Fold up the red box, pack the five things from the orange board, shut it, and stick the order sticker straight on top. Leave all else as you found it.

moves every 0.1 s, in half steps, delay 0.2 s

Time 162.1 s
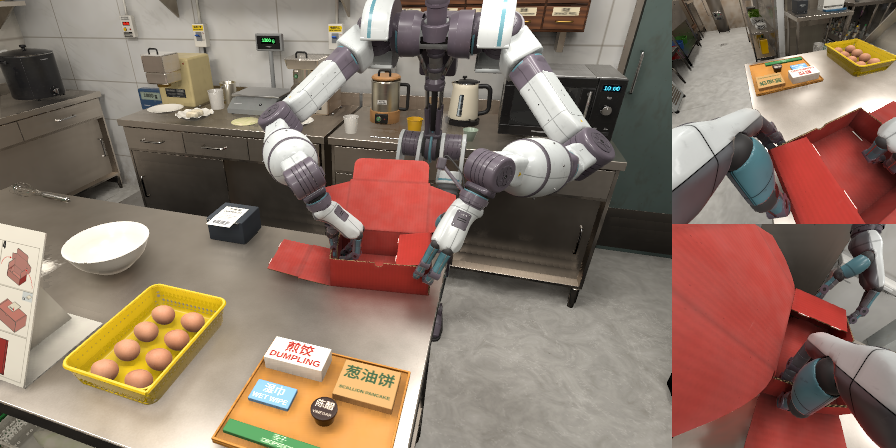C529 R501661493488598518592518465000t518545654i530559653m505565652e452600596 L551645464470589534533476591080t504489652i530390656m506390655e671608532

L468528517469492477500t519497503i500502500
L468532517469490477500t521498503i500501499e475514500
L470532517468490479500t523499504e473516501
L471530514466490480500t524500504i500500499m500499500e472518503
L474534515468492479500t525498504m500501500e470522506
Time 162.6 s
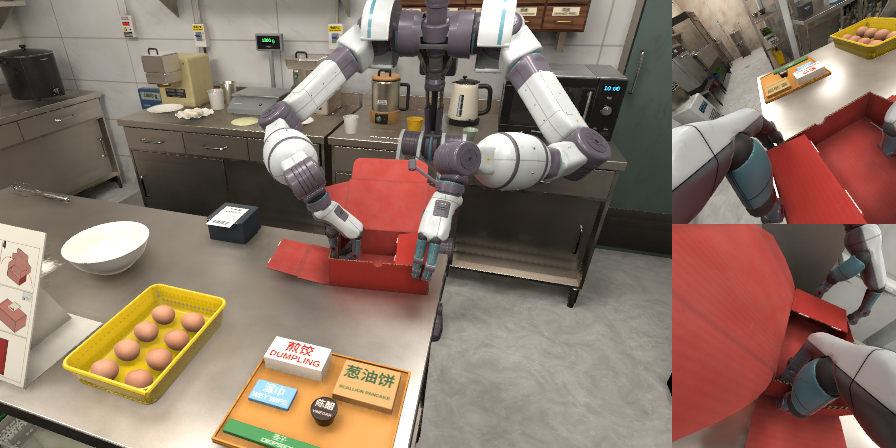C529 R500661494488598518592518465000t517544654i530558652m505565652e452600596 L549647465490599511526492596081t497492649i530391655m506391655e667607530

L479534511468494479500t525498504m500500499e468520505
L482538510468496479500t525505505i500495501m500495500e470518504
L487540506470500481500t525506505
L495542504475504481500
L504544501480510486500t523501504i500501500m500501500
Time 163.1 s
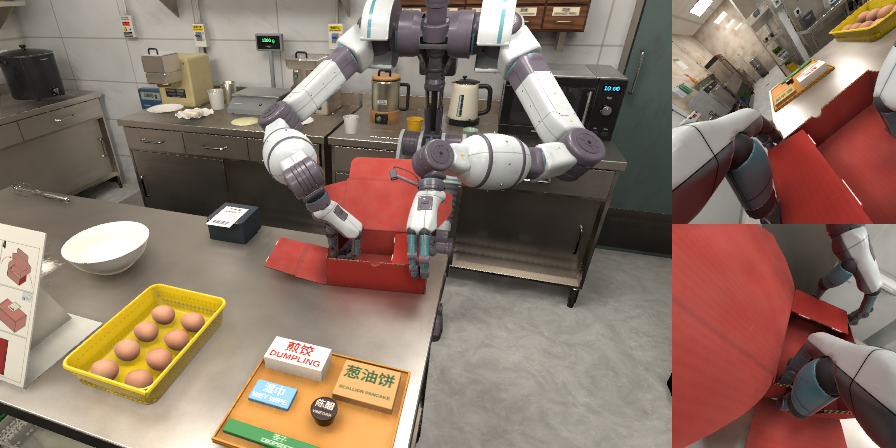C529 R500661494488598518592518465000t517543654i530557652m506565652e452600596 L548648465507599489527509596082t496492648i530389654m506390654e663607529

L510538499484514491500t527502505i500499500m500499500
L505532496488508496500t528502504
L497524499489500499500t527501503
Lt527499502
Lt528499502
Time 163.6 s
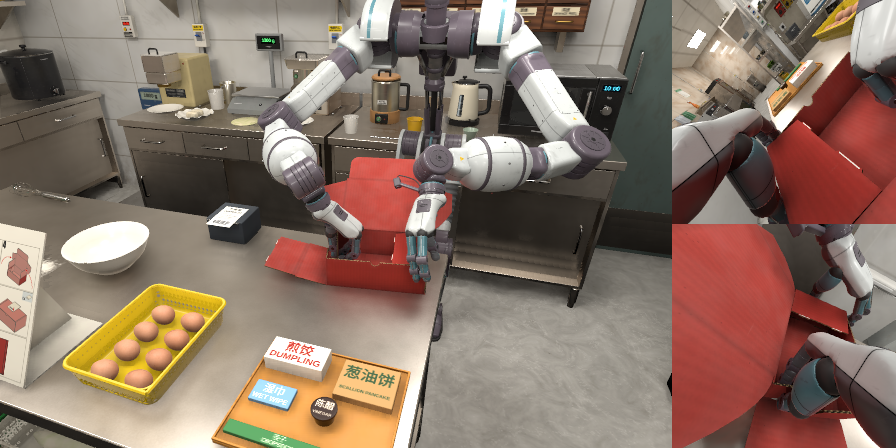C529 R500661494488598518592518466000t517543654i530557652m506565652e451600596 L551651465516596478541514590095t509500652i530384655m506385655e666605528

L490522501494496500500t529499501
L494514500497496499500t529498501
L498506501500498500500
L496504499510500509500
L495502497517500520500t517498500
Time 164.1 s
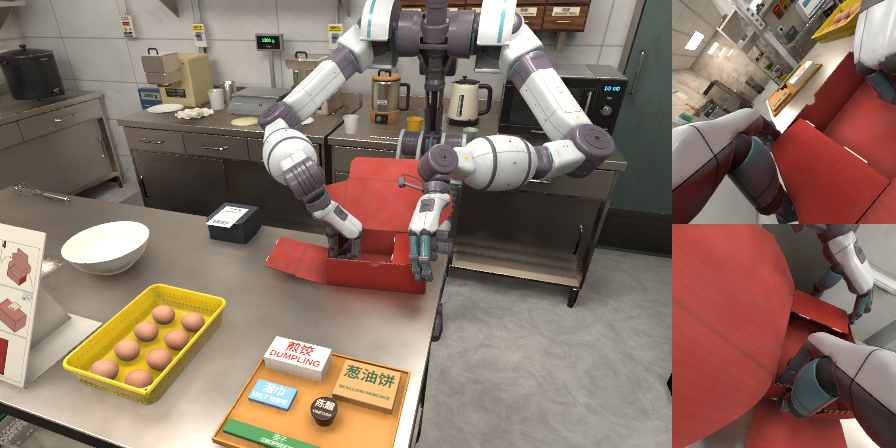C529 R500661494488598518592518466000t517543654i530557651m506565652e451600596 L553650464515596478542514590095t524500653i530384655m506385655e668605529

L496502495523500524500t513498500e525492504
L499502496525502525500
L500500494527504525500t509499499i500501500
L502502493530504526500t507500499
L502500493529498528500t505501499
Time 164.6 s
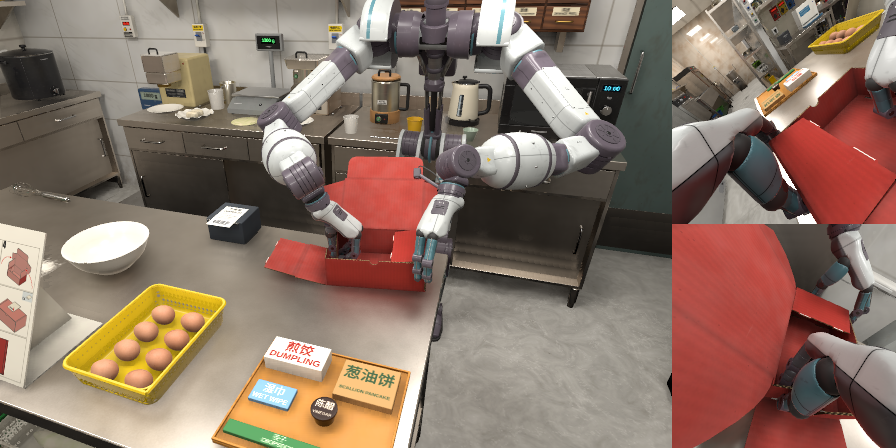C529 R500661494489598518592517466000t517543654i530557651m506565652e451601596 L553650464497600496546505589093t534498654i530384655m506385655e675602530

L504502492529494528500t502501500
L504504494529492528500t500500499
L506506494529490528500t498500500i500501499
L508506493529490528500t496499500
L508506493526490527500t495499501i500502500
